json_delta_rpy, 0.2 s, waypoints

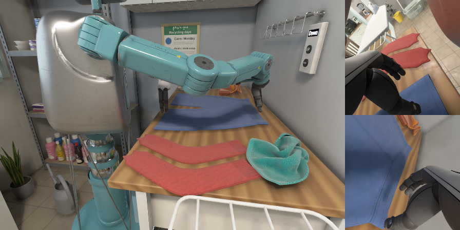R 687 -257 916, 19 -17 -97, 64 77 -1, 65, tips 15 7 125, 21 87 126, 4 87 125. L 283 -142 933, 0 0 -100, 31 95 0, 65, tips 15 -7 125, 21 -87 126, 4 -87 126. Base. Camera 81 -827 1163, 31 88 -36, 94 -34 -2

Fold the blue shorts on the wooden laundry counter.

{"right": {"position": {"x": 1.0, "y": 1.2, "z": -17.0}, "rotation": {"roll": 0.1, "pitch": 0.4, "yaw": 0.8}, "thumb": {"thumb_x": 0.0, "thumb_y": -0.2, "thumb_z": 0.0}, "index": {"index_x": 0.0, "index_y": 0.2, "index_z": 0.0}, "middle": {"middle_x": 0.0, "middle_y": -0.4, "middle_z": 0.1}}, "left": {"position": {"x": -3.9, "y": 0.9, "z": -27.9}, "rotation": {"roll": 0.1, "pitch": 0.0, "yaw": -3.5}, "thumb": {"thumb_x": 0.1, "thumb_y": 0.2, "thumb_z": 0.0}, "index": {"index_x": 0.0, "index_y": -0.2, "index_z": 0.0}, "middle": {"middle_x": 0.0, "middle_y": -0.1, "middle_z": 0.0}}, "base": {"forward": 0.0, "left": 0.1, "turn_left": 0.0}}
